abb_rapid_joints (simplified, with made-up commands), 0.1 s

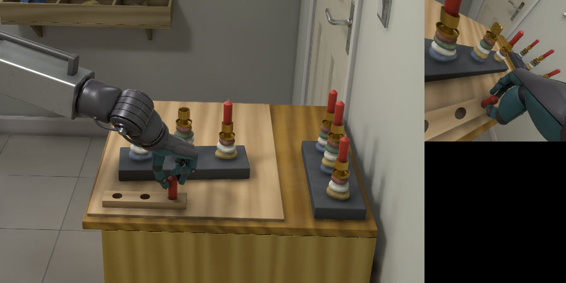R joints 25 80 187 35 -64 -71, 726 -200 871, -1 0 -100, 82 57 0, 22, tips 15 29 122, 23 67 123, 6 66 123, -9 31 78, -18 32 70. Torso joints 692. Base. Camera 639 -1483 1667, 12 87 -48, 99 -12 3
MoveAbsJ [24.9,79.6,186.7,35.3,-64.1,-71.1], v10, fine, tool0;
g_MoveTo 22.1;
Set_thumb [15.0,29.2,121.6];
Set_index [23.5,67.0,122.7];
Set_middle [6.0,65.6,122.8];
Set_ring [-9.1,31.5,78.5];
Set_little [-18.4,32.2,70.2];
Set_torso [691.8];
Set_base [0.0,0.0,0.0];

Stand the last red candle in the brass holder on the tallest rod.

g_MoveTo 15.8;
Set_thumb [15.0,31.4,121.6];
Set_index [23.5,64.0,122.7];
Set_middle [6.0,60.6,122.8];
Set_ring [-9.2,31.2,77.9];
Set_little [-18.2,32.9,70.5];
Set_base [-0.1,0.0,0.0];
